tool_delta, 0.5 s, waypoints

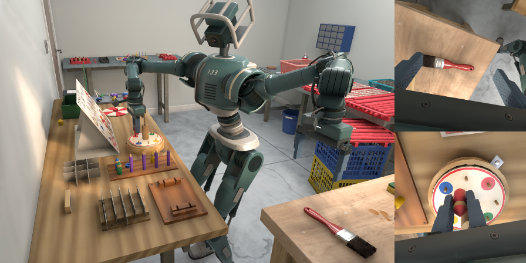R -265 536 1220, 0 100 0, -48 0 88, 20. L 309 357 625, 0 100 0, -50 0 87, 110. Base. Camera 642, 1 40 91, 100 -3 0

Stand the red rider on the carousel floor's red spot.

R492553514500500515480 L500500500 B500500500
